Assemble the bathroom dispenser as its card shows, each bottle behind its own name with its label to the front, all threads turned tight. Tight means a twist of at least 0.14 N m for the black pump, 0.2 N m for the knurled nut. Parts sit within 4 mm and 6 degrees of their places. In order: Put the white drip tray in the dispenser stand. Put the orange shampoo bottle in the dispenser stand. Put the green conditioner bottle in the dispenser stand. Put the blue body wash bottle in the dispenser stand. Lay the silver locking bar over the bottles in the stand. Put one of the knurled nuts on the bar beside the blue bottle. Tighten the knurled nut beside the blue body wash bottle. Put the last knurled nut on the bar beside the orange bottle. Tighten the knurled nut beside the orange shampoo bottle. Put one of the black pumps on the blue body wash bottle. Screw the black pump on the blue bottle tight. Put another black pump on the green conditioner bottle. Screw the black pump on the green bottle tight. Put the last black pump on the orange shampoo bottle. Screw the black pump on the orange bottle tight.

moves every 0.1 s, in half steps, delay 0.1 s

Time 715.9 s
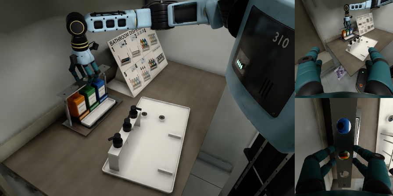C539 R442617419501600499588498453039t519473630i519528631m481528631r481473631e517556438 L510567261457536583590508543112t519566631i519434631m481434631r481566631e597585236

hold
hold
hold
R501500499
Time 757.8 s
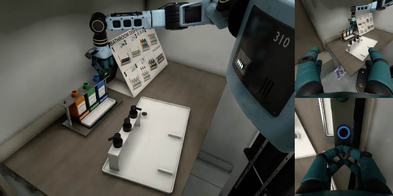C539 R455623447500600500417500556000t519496630i519503629m481504630r481498629e531560449 L510567261457536583590508543112t519566631i519434631m481434631r481566631e597585236

R500498497501636501500t499506497m500490495
R500498497501598501500t499503498i500495497m500495497r500504497
R500498497500556500500t499496500i500504500m500503500r500495500
Rt500492501i500510502m500508501r500489502
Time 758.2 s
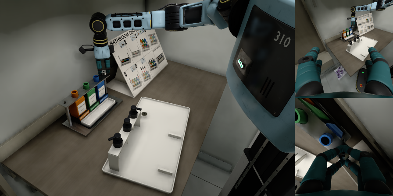C539 R455623447500600500477500597000t519495630i519503629m481505630r481498629e531561448 L510567261457536583590508543112t519566631i519434631m481434631r481566631e597584236

Rt500491502i500511503m500509502r500488503
Rt500493501i500511502m500509501r500488502
Rt500497501i500505501m500505501r500491502
Ri500501500m500501500r500497500
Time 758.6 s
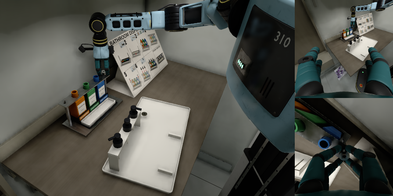C539 R455623446501600500487500599010t519487631i519513631m481513631r481488631e531561448 L510567261457536583590508543112t519566631i519434631m481434631r481566631e597584236

Rr500501500
Rt500501500
Rm500499500
R503498500r500501500
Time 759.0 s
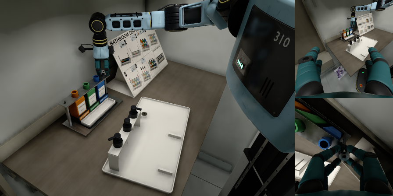C539 R455623446501600500487500599012t519486631i519514631m481514631r481485631e531561448 L510567261457536583590508543112t519566631i519434631m481434631r481566631e597584236

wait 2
R503498500499454501500t500498500i500501500m500501500r500499500
R503498500499410501500
R503498500500376500500
R501498499500364500500m500501500
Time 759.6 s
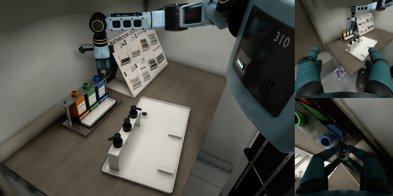C539 R455623446500600499467501595013t519485631i519514631m481514631r481485631e532561448 L510567261457536583590508543112t519566631i519434631m481434631r481566631e597584236

R501498499500358500500
R503500500500358500500
R503500500500356500500
R503500500500358500500e499488504
